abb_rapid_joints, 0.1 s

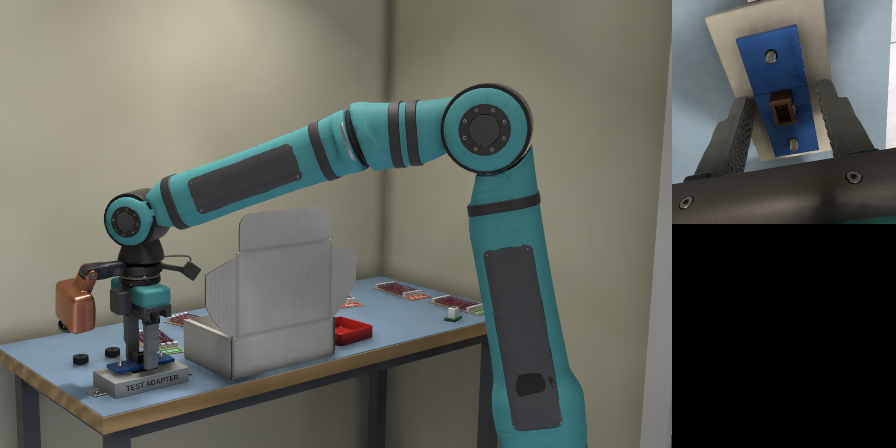R joints 0 6 105 0 69 -54, 699 -1 46, 0 0 -100, -81 58 0, 48. Camera 77 1273 498, 23 -96 -17, -97 -24 2
MoveAbsJ [0.0,6.0,105.0,-0.3,68.7,-54.3], vmax, fine, tool0;
g_MoveTo 48.4;

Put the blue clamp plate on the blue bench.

MoveAbsJ [0.2,6.0,104.9,0.3,68.9,-54.7], vmax, fine, tool0;
g_MoveTo 31.4;
